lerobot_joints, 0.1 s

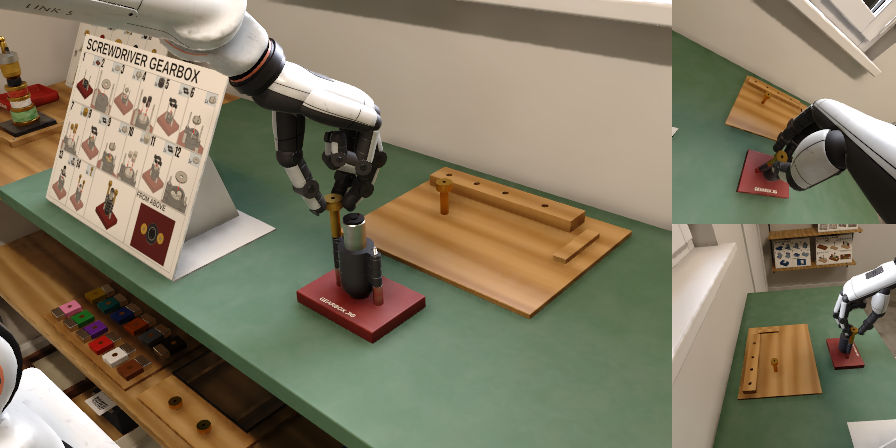R joints 1 -17 129 -27 38 18, 525 -19 151, 0 1 -100, 96 -28 0, 15, tips 21 48 176, 34 84 178, 8 86 178, -14 61 79, -31 59 72. Torso joints 391. Base. Camera -20 -633 566, 58 65 -49, 71 -70 -8
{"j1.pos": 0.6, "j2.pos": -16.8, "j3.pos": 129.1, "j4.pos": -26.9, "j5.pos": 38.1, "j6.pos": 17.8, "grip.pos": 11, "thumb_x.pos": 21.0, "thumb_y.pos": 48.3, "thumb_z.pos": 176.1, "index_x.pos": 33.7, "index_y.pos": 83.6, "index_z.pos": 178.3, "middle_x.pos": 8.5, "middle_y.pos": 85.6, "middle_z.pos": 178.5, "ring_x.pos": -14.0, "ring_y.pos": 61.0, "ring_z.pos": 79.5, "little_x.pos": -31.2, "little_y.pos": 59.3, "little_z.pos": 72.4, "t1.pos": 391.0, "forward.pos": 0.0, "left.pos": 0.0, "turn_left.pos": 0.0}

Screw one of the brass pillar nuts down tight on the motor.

{"j1.pos": -4.6, "j2.pos": -15.3, "j3.pos": 127.8, "j4.pos": -43.6, "j5.pos": 46.0, "j6.pos": 41.2, "grip.pos": 0, "thumb_x.pos": 22.3, "thumb_y.pos": 60.0, "thumb_z.pos": 172.6, "index_x.pos": 32.4, "index_y.pos": 77.3, "index_z.pos": 176.3, "middle_x.pos": 8.4, "middle_y.pos": 78.6, "middle_z.pos": 176.0, "ring_x.pos": -14.2, "ring_y.pos": 61.4, "ring_z.pos": 79.2, "little_x.pos": -30.7, "little_y.pos": 59.3, "little_z.pos": 72.4, "t1.pos": 391.1, "forward.pos": 0.0, "left.pos": 0.0, "turn_left.pos": 0.0}
